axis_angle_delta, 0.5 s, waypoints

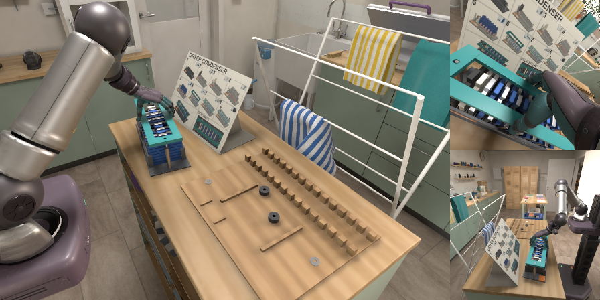R 426 459 130, 3 5 -100, 100 -7 3, 96, tips 15 -15 122, 21 107 124, 4 106 125, -12 106 121, -28 101 104. Base. Camera 257 -480 639, 35 72 -59, 90 -44 0

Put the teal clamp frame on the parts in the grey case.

position: 0.1 0.0 -1.7; rotation: 0.94 -0.33 -0.03 0.9; gripper: 9.2; thumb: -0.1 2.4 0.4; index: 0.0 -1.9 0.5; middle: 0.0 -0.9 0.1; ring: 0.0 -0.8 0.2; little: 0.0 0.0 0.0
base: 0.0 0.0 0.0
